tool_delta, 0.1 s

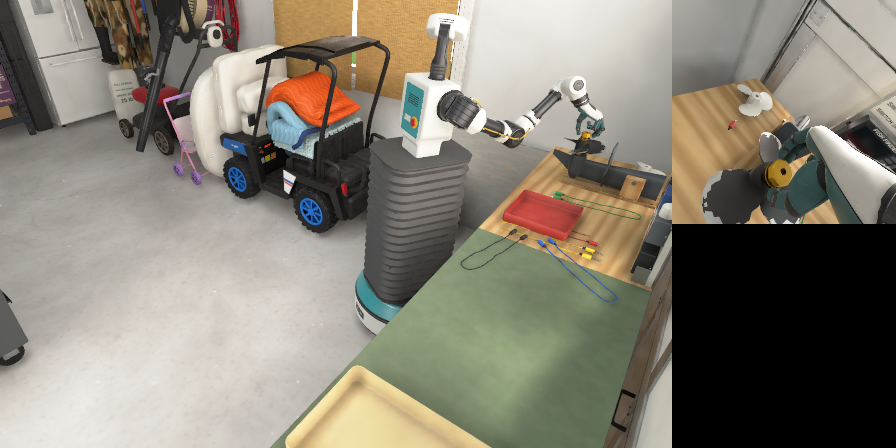R 1072 739 1814, 0 100 1, 92 0 -39, 43, tips 15 18 124, 24 76 125, 7 76 125, -10 41 66, -21 38 59. Base. Camera 1784, 0 55 83, 100 0 0

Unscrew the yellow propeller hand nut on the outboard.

R501500499499499558497t500503500i500498500m500498500r500500500l501500499 B500500500
